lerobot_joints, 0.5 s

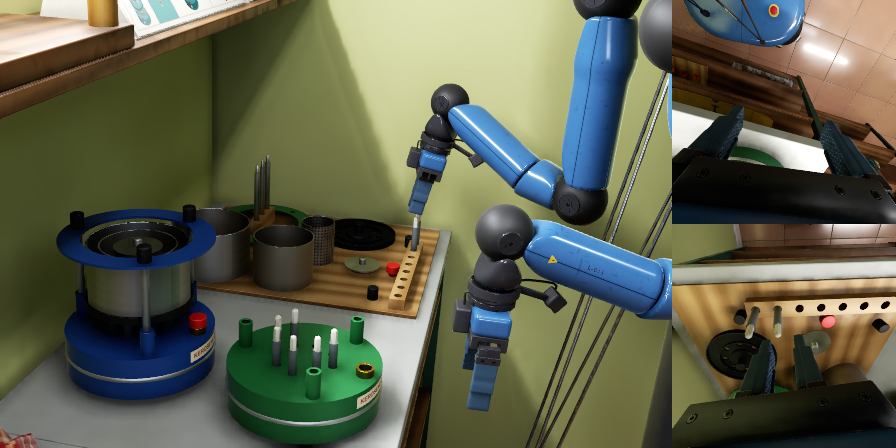R joints 36 -7 126 8 -109 -34, 359 -384 134, 22 1 -98, -2 100 0, 26. L joints 6 -25 135 0 -106 -6, 282 235 100, 6 0 -100, 0 100 0, 94. Torso joints 731. Base. Camera 429 1271 719, 5 -93 -36, -100 -8 5
{"right_j1.pos": 36.3, "right_j2.pos": -7.3, "right_j3.pos": 126.4, "right_j4.pos": 8.1, "right_j5.pos": -109.0, "right_j6.pos": -34.1, "right_grip.pos": 27, "left_j1.pos": 5.8, "left_j2.pos": -25.5, "left_j3.pos": 135.1, "left_j4.pos": 0.3, "left_j5.pos": -106.3, "left_j6.pos": -5.9, "left_grip.pos": 100, "t1.pos": 730.8, "forward.pos": 0.0, "left.pos": 0.0, "turn_left.pos": 0.0}

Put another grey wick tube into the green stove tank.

{"right_j1.pos": 37.2, "right_j2.pos": -7.8, "right_j3.pos": 123.8, "right_j4.pos": 7.5, "right_j5.pos": -106.4, "right_j6.pos": -35.5, "right_grip.pos": 27, "left_j1.pos": 5.7, "left_j2.pos": -25.4, "left_j3.pos": 135.1, "left_j4.pos": 0.2, "left_j5.pos": -106.3, "left_j6.pos": -5.8, "left_grip.pos": 100, "t1.pos": 730.7, "forward.pos": -0.1, "left.pos": 0.0, "turn_left.pos": 0.0}
